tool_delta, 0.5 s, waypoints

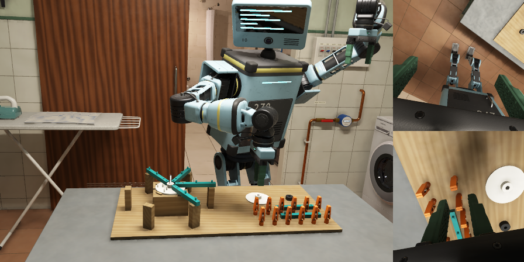R 224 450 1030, 0 100 0, -12 0 99, 28. L 639 72 1355, 0 100 0, -88 0 -48, 110. Base. Camera 1445, 1 27 96, 100 -4 0

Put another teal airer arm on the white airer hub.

R348466545500500500500 L500500500 B500500500
